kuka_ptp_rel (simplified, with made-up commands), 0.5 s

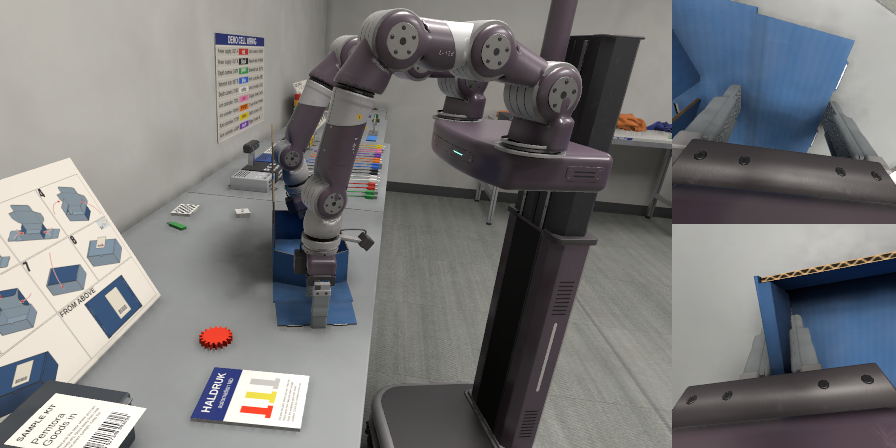R joints -13 77 0 77 -2 46 14, 431 -108 22, -35 -11 -93, -4 99 -10, 18. L joints 10 67 9 91 12 13 -21, 460 249 15, 1 -5 -100, -2 100 -5, 91. Torso joints 803. Base. Camera 546 1007 478, -14 -92 -36, -99 12 6

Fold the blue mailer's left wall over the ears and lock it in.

R: PTP_REL {A1 0.04, A2 -0.02, A3 0.02, A4 0.04, A5 0.00, A6 -0.05, A7 -0.05}
R: GRIP(13.6)
L: PTP_REL {A1 -0.71, A2 -3.01, A3 -0.03, A4 2.39, A5 -0.66, A6 0.57, A7 1.39}
L: GRIP(90.0)
